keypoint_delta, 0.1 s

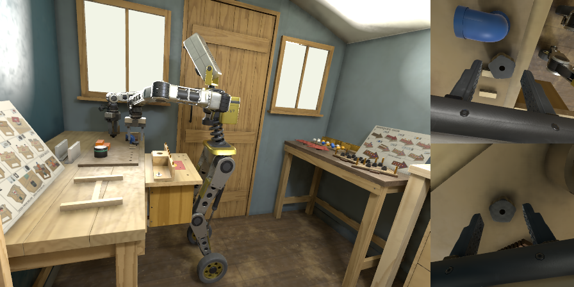R -627 316 1314, 0 100 0, 2 0 100, 56. L -435 315 1180, 0 100 0, 96 0 29, 56. Base. Camera 1251, 2 25 97, 100 -10 0

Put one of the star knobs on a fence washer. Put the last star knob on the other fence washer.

R500519500499500500499500500 L500519500500501500500501500 B500500500
